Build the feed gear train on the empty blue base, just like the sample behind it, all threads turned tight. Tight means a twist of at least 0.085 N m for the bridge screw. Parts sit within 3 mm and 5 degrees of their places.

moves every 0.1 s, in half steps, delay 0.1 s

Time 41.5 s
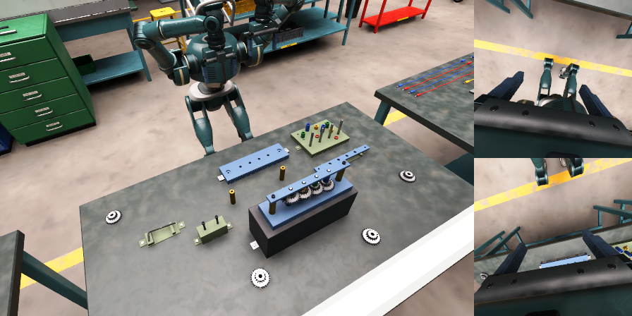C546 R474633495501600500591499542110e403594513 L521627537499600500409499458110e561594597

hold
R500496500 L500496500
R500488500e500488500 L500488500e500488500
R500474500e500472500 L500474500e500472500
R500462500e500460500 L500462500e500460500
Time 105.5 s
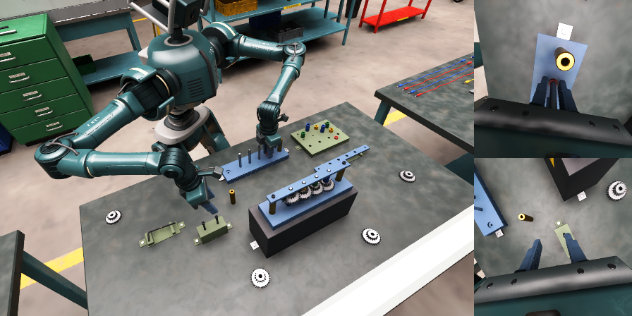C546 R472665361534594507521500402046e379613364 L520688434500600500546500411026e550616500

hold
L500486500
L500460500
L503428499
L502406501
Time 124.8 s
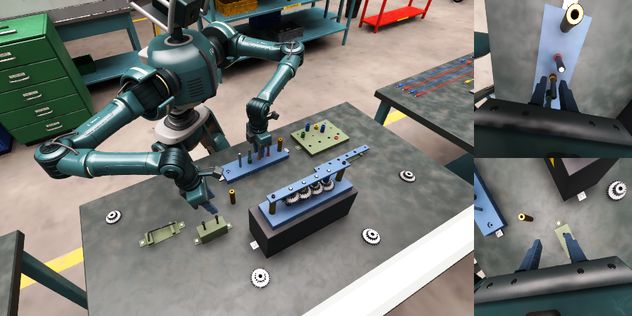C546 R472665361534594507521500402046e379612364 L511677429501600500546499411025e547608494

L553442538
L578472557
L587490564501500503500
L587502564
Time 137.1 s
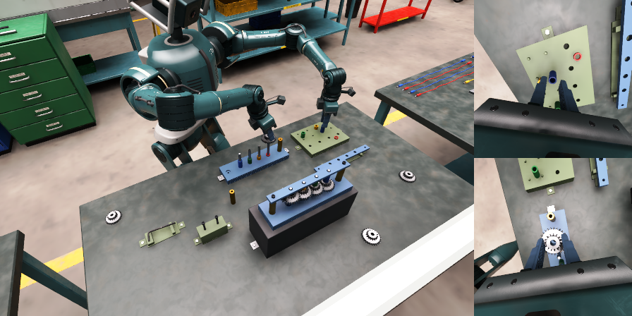C546 R521663435530594516546500411033e459586373 L583678467500600500496500400025e555611535

R501510496 L502524501
R501510496 L502534501
R501508498 L500536500
R500508500 L498526499
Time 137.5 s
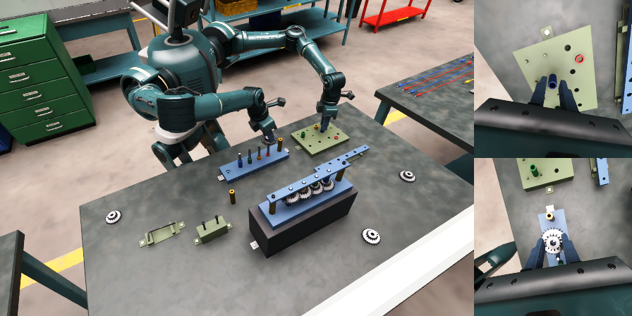C546 R521665434530594516546500411033e460587373 L583684467500600500496500400025e555614535

R500514500 L498512499500502500475
R500524500e506504502
R500538500 L500502500500500500500
R500548500
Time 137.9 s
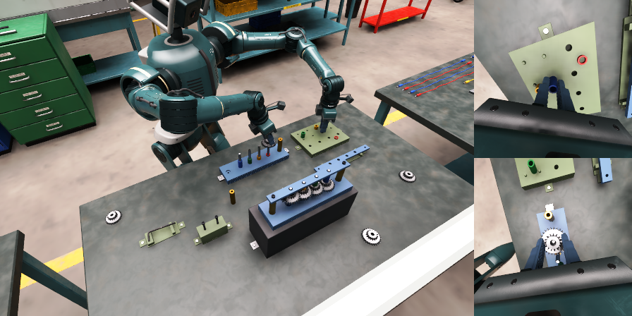C546 R521670434530594516546500411033e461589374 L583686467500600500495500400015e555615534

R498554499
R497550501
R499540502
R500526500
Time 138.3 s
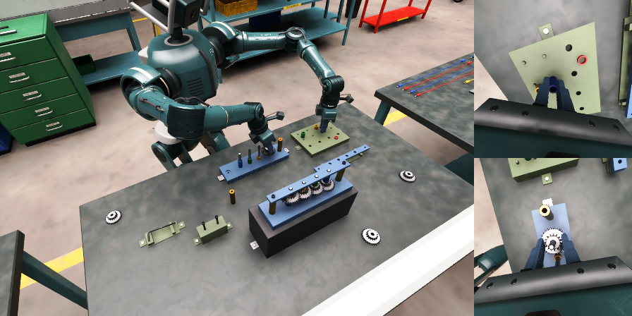C546 R521680434530594515546500411033e464594374 L583686467500600500495500400015e555615534

R500514500
R500506500
hold
hold
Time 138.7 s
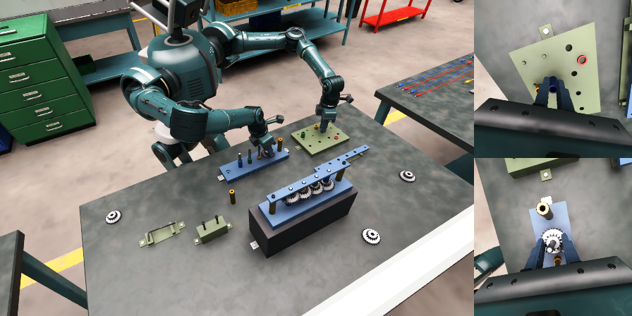C546 R521683434530594515546500411033e465596374 L583686467500600500495500400015e555615534

R500500500500500500513
hold
hold
hold
R500488500 L498488499
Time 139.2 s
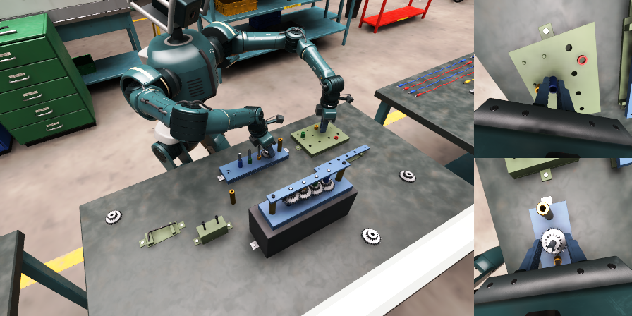C546 R521683434531594515546500411046e465596374 L583686467500600500495500400015e555615534

R500464500 L496464499
R499438496e482462498 L480442489500496500500
R500416487e468450494 L454436475500488500500
R502414467e455456483 L430444463501482498500
